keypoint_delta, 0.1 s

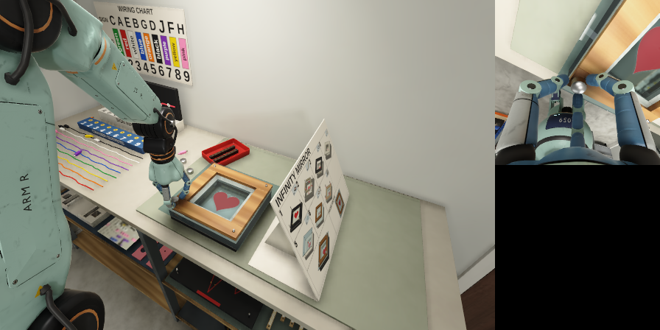R -207 510 491, 1 100 -1, 90 -1 -43, 30, tips 0 -24 147, 21 12 147, -19 12 146. Base. Camera 1445, 2 61 79, 100 -3 0

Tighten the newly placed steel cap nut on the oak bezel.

R501500499489500477508500525t500501499i500499500m499500500 B500500500
